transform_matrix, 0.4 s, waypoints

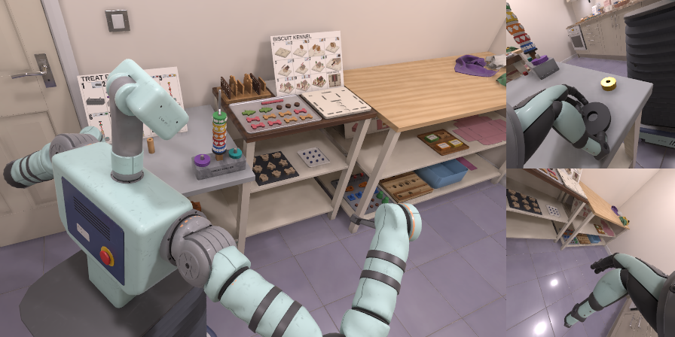R 430 -498 268, 0 0 -100, 100 0 0, 81, tips 13 -10 103, 18 89 104, 3 90 105. L 239 419 2, -35 -30 -89, -64 77 -1, 37, tips 14 -6 94, 13 -74 94, 5 -37 63. Base. Camera -212 -526 942, 62 43 -65, 62 -78 8
right matrix: 0.001 1.000 -0.002 0.430 1.000 -0.001 0.001 -0.498 0.001 -0.002 -1.000 0.268; gripper: 0.081; thumb: 0.013 -0.010 0.103; index: 0.018 0.089 0.104; middle: 0.003 0.090 0.105
left matrix: -0.689 -0.635 -0.349 0.239 -0.562 0.772 -0.295 0.419 0.457 -0.007 -0.890 0.002; gripper: 0.037; thumb: 0.014 -0.006 0.094; index: 0.013 -0.074 0.094; middle: 0.005 -0.037 0.063
base: 0.000 0.000 0.000

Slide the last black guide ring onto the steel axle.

right matrix: 0.001 1.000 -0.001 0.430 1.000 -0.001 0.001 -0.498 0.001 -0.001 -1.000 0.268
left matrix: -0.687 -0.643 -0.339 0.239 -0.571 0.766 -0.296 0.419 0.450 -0.010 -0.893 0.004; gripper: 0.017; thumb: 0.014 -0.028 0.092; index: 0.015 -0.051 0.091; middle: 0.005 -0.037 0.058
